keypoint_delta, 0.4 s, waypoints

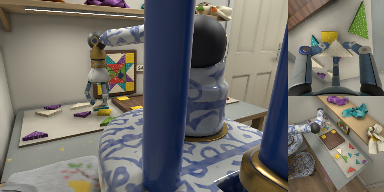R -181 268 780, 0 100 0, -45 0 -89, 42, tips 0 -29 147, 25 14 146, -26 14 146. Base. Camera 339, 0 29 96, 100 -2 0

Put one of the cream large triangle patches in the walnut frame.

R579500560481500491523500509t500503499i495497498m505498499 B500500500
